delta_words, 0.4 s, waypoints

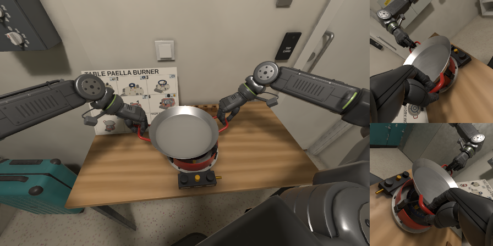R 153 385 380, -1 100 1, -99 -1 -16, 0, tips 13 37 104, 20 44 105, 4 41 105, -9 36 47, -18 35 43. L -159 384 328, -1 100 -1, -99 -1 -16, 0, tips 13 -34 104, 19 -43 105, 6 -40 104, -8 -36 47, -18 -35 43. Base. Head -26 46. Camera 557, 0 72 70, 100 0 0

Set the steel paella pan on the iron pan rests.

R right 37 down 20 near 5 cw 4t502513494i499494498m500494497r500500500l500500500 L right 33 down 20 away 19 cw 4t499486495i499506498m498506497r500500500l500500500 B500500500 E500500
